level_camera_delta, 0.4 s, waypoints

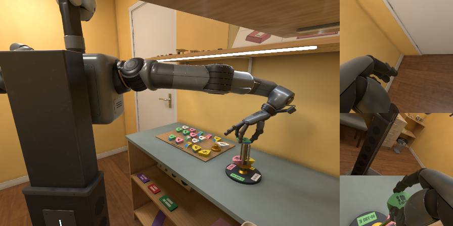R 351 304 681, -6 100 -6, -99 -5 12, 60, tips 19 47 120, 28 94 125, 6 153 101, -17 93 121. L -762 87 1046, 1 100 0, -6 0 -100, 96, tips 17 13 122, 29 -106 123, 6 -107 125, -18 -107 121. Base. Camera 495, 0 25 97, 100 1 0

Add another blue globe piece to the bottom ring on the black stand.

R500506501500498505485t502509496i499491501r500497499 L500500500 B500500500
